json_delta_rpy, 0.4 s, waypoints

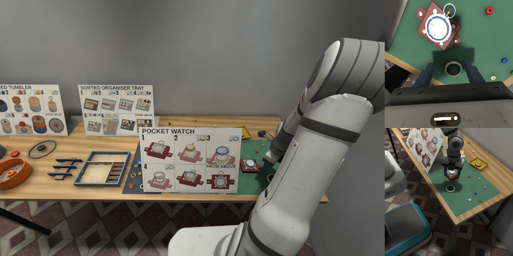R 402 -220 75, 0 1 -100, 62 -79 -1, 66. Base. Camera 6 146 716, 72 -3 -69, -5 -100 0

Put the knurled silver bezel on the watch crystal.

{"arm": {"position": {"x": -28.8, "y": -35.9, "z": -22.7}, "rotation": {"roll": -0.3, "pitch": 0.0, "yaw": 25.7}}, "base": {"forward": 0.1, "left": 0.0, "turn_left": 0.0}}
